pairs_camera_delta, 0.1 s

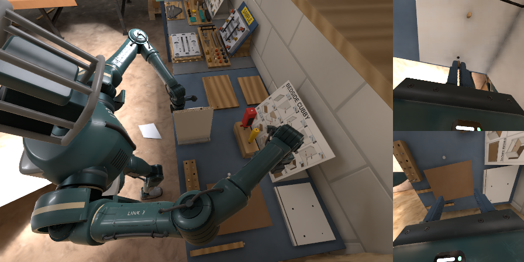R 235 138 646, -1 57 82, 98 -16 12, 70. L -90 -68 1021, 0 54 84, 15 83 -53, 6. Base. Camera 1712, 1 -53 -85

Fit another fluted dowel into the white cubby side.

R: position x=+0 y=+0 z=+0 rotation rx=+0.0 ry=-0.1 rz=+0.1 | L: position x=+0 y=+2 z=+3 rotation rx=+0.0 ry=+0.1 rz=+0.0 grip=-6 | base forward=+0 left=+0 turn_left=+0.0
